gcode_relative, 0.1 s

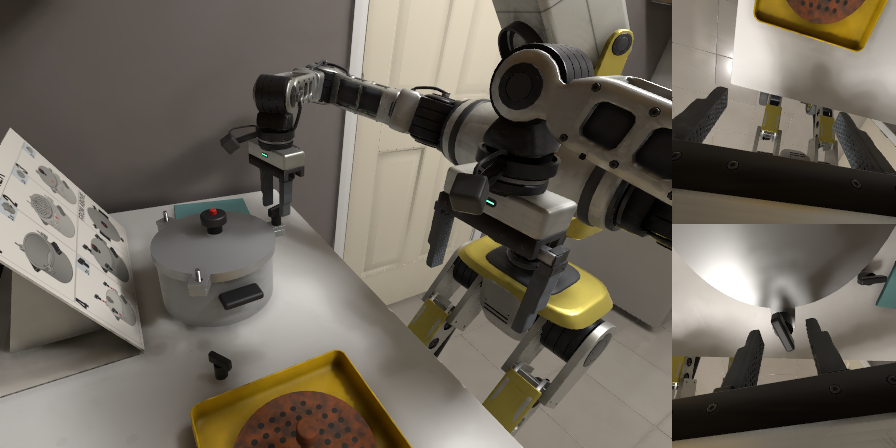R 368 -296 166, -1 0 -100, 22 -98 0, 45. L 320 130 254, 0 0 -100, 0 -100 0, 110. Base. Camera 638 317 501, -49 -72 -49, -85 52 7

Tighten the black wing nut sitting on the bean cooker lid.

T1 G91 G1 X0.3 Y0.1 Z0.3 A0.0 B0.0 C0.0 S4.9
